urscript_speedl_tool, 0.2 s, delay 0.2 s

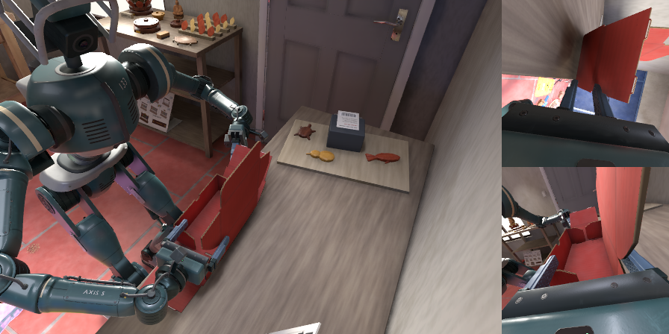R -105 665 507, 40 8 91, 91 3 -40, 107. L -40 689 801, -10 23 -97, -14 -97 -21, 29. Base. Camera 742, 1 66 75, 100 -2 0

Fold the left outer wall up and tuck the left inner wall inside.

speedl(in_tool([0.000, 0.000, 0.000, 0.00, 0.00, 0.00]), a=5) # right
rq_move(7) # right
speedl(in_tool([0.098, 0.067, 0.099, 0.15, -0.30, 0.59]), a=5) # left
rq_move(143) # left
set_base([0.000, 0.000, 0.00])
